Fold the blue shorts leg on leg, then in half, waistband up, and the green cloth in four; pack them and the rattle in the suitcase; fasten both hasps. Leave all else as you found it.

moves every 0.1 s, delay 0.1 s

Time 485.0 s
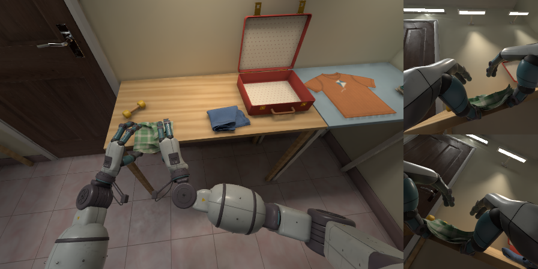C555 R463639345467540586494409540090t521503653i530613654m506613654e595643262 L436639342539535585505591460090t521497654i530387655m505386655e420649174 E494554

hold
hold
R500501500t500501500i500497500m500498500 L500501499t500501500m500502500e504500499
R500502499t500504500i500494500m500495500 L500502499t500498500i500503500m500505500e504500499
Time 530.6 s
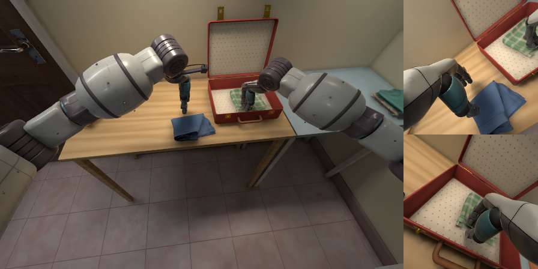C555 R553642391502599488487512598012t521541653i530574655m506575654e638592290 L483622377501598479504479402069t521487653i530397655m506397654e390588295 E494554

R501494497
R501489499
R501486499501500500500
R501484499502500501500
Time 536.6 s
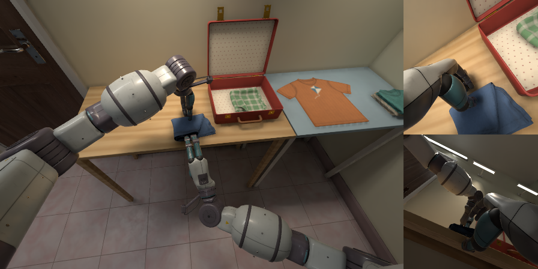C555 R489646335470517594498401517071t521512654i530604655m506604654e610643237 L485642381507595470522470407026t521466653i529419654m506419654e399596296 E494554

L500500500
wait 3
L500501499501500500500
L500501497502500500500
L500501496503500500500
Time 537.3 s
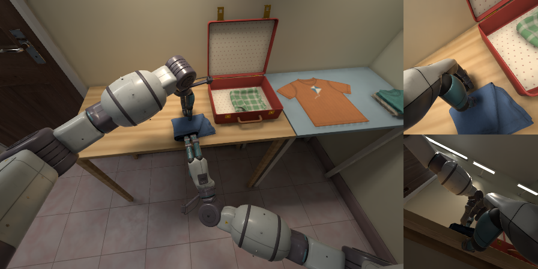C555 R489646335470517594498402517071t521512654i530604655m506604654e611643237 L485642380507596471522471407026t522466653i529419654m506419654e398597295 E494554

L501501496503500501500
L501502496503500501500
L501502495503500501500
L501502493503500500500
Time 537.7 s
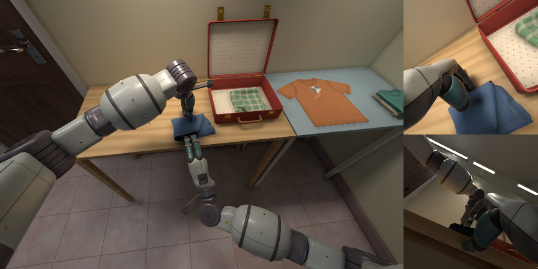C555 R489646335470517594498402517071t521512654i530604655m506604654e611643237 L486643379506597476522475406026t521466653i529419654m506419654e397598294 E494554

L501501493502500500500
L501500492
L501500491
L501501491e495499498
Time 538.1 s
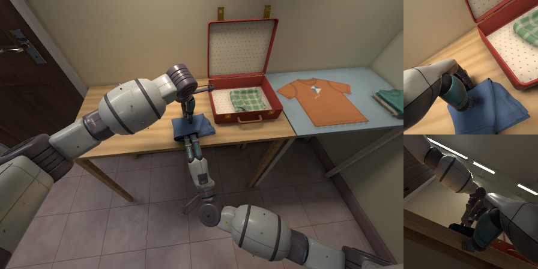C555 R489646335470517594498402517071t521512654i530604655m506604654e611643237 L486643376505597478522478405026t521466653i529419654m506419654e396599292 E494554

L501500490
L500500489
L501501488i501500500
L501500488t500499499
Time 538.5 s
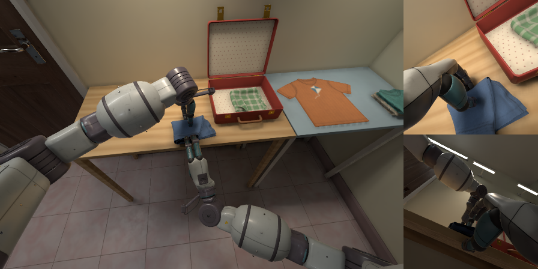C555 R489646335470517594498402517071t521512654i530604655m506604654e611643237 L486643371505597478523478405026t522466653i529419654m506419654e394599291 E494554

L501500489
L501500489t499500500
L501501489
L501501490t500499500i499501500
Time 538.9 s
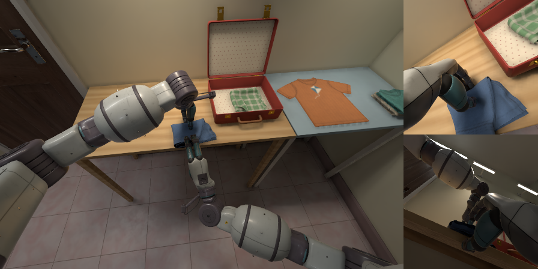C555 R489646335470517594498402517071t521512654i530604655m506604654e611643237 L487643366505597478523478405026t521465653i530419654m506419654e392600289 E494554

L501500491t501495499i499504499m500502500
L501500493t501493499
L501500496t500496499
Lt500499500
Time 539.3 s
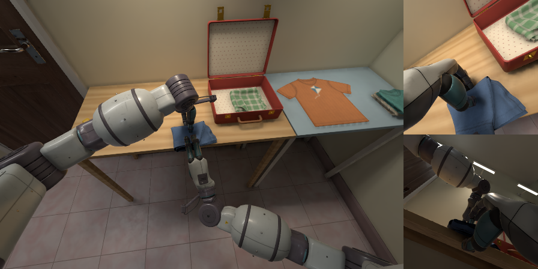C555 R489646335470517594498402517071t521512654i530604655m506604654e611643237 L487643363505598478522478405019t522461652i529422654m506420654e392601288 E494554

Lt500501500i500501500
Lt500502501i500500501
hold
hold
Lm500501500
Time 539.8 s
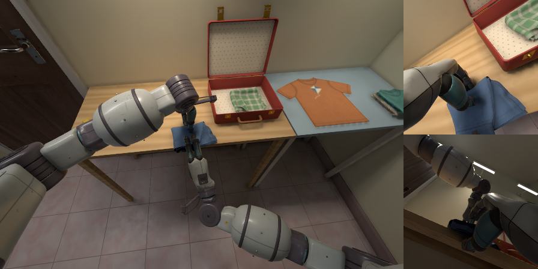C555 R489646335470517594498402517071t521512654i530604655m506604654e611643237 L487643363505597478522478405021t521463653i529421655m506421654e392601288 E494554

hold
L500500499
L500500498m500501500
L500501496
L500501495
L500500494
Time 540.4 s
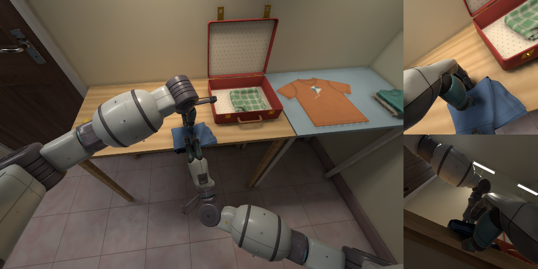C555 R489646335470517594498402517071t521512654i530604655m506604654e611643237 L487643362505597478523478405021t522463653i529421655m506421654e391601287 E494554

L501500493499500500500
L501500492e498498500
L501500493
L501500493
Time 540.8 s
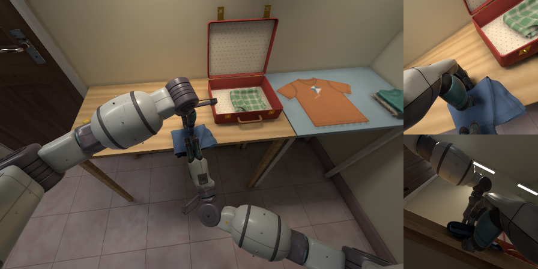C555 R489646335470517594498402517071t521512654i530604655m506604654e611643237 L488643359505597478523477405021t522463653i529421655m506421654e390601287 E494554

L501501493
R500499501 L501501494499500500500
R500498502 L501500495
R500496502499500499500 L500500497
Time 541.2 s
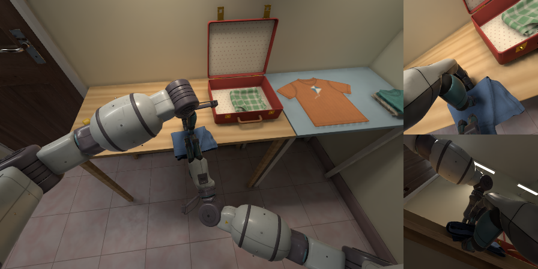C555 R489645336470517594498402517071t521512653i530604655m506604654e611643237 L488643356506597477523476406021t522463653i529421655m506421654e390602286 E494554

R500495502
R500495502498500500500
R499495502497500500500
R499495501
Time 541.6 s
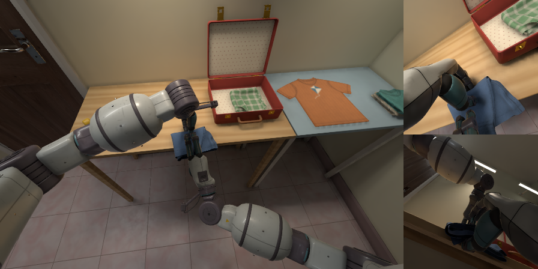C555 R489643337471520593498402520071t521512653i530604655m506604654e611643237 L488643356505597477523476406021t522463653i529421655m506421654e390602286 E494554

R500496501498500500500 L500500499
R500497501498500500500t501499499
R500497501498500500500
R500498500
